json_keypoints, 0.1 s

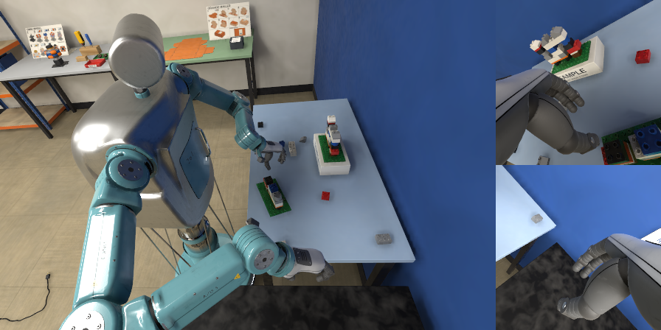R 454 -360 290, 0 0 -100, 99 15 0, 47, tips 15 16 124, 21 78 125, 4 78 125. L 385 157 152, 1 1 -100, -80 -60 -1, 47, tips 15 -16 124, 22 -78 125, 4 -78 125. Base. Camera 402 -613 926, -12 70 -70, 99 6 -11
{"right": {"points": [453.1, -359.7, 410.1, 420.3, -364.9, 290.0, 486.8, -354.7, 290.2], "thumb": [15.3, 15.9, 123.9], "index": [20.9, 78.1, 125.1], "middle": [3.6, 78.4, 125.0]}, "left": {"points": [383.7, 155.8, 272.4, 357.5, 136.8, 152.1, 411.7, 176.9, 152.8], "thumb": [15.2, -15.6, 124.2], "index": [21.7, -77.7, 125.1], "middle": [4.4, -78.3, 125.2]}, "base": [0.0, 0.0, 0.000]}

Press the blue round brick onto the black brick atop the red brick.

{"right": {"points": [453.1, -359.9, 410.0, 420.2, -365.1, 289.9, 486.9, -354.8, 290.1], "thumb": [15.4, 15.7, 123.9], "index": [20.9, 78.2, 124.6]}, "left": {"points": [391.9, 207.0, 272.4, 369.5, 182.3, 152.3, 413.7, 233.2, 152.6], "thumb": [15.3, -15.3, 124.2], "index": [21.6, -77.8, 125.1], "middle": [4.4, -77.9, 125.2]}, "base": [0.2, 0.0, 0.000]}
